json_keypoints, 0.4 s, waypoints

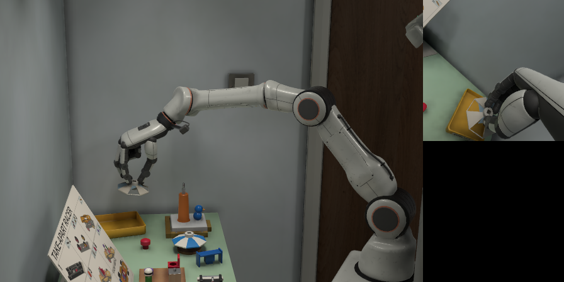R 838 74 934, 16 2 -99, 79 59 14, 15, tips 21 42 177, 35 79 179, 9 76 178, -14 61 79, -31 59 72. Camera -198 1708 1581, 41 -87 -26, -90 -43 1
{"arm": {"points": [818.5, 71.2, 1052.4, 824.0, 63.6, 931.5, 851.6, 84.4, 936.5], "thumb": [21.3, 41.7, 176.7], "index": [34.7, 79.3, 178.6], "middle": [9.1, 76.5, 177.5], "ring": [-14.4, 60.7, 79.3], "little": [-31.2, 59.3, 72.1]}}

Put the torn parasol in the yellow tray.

{"arm": {"points": [894.0, 102.9, 985.0, 886.2, 98.3, 864.9, 902.3, 110.2, 865.1], "thumb": [22.3, 55.7, 172.7], "index": [32.3, 69.7, 175.3], "middle": [8.8, 72.3, 175.5], "ring": [-14.9, 60.6, 79.6], "little": [-30.5, 59.3, 72.1]}}
